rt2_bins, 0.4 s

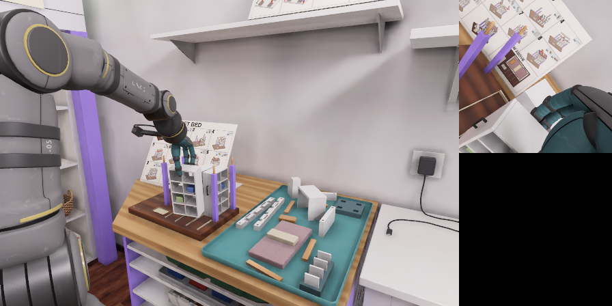R 499 165 198, 3 0 -100, 98 20 3, 31, tips 13 15 105, 20 60 106, 5 59 105. Base. Camera -45 -349 438, 80 54 -26, 55 -83 -2

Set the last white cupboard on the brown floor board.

0 130 140 128 127 127 188 165 128 128 128 128 128 128 128 128 128 128 128 128
